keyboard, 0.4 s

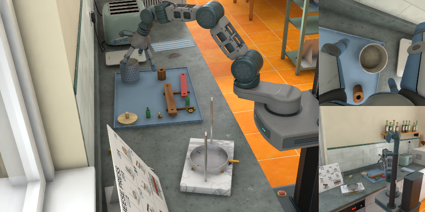R -184 882 1854, -40 90 20, 46 1 89, 146, tips 0 -82 158, 124 0 138, 0 82 158, -124 0 138. Base. Camera 1927, -3 53 85, 100 6 0

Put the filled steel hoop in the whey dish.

> a4 f14 w4 x17 thumb 0 11 0 middle 0 -11 0
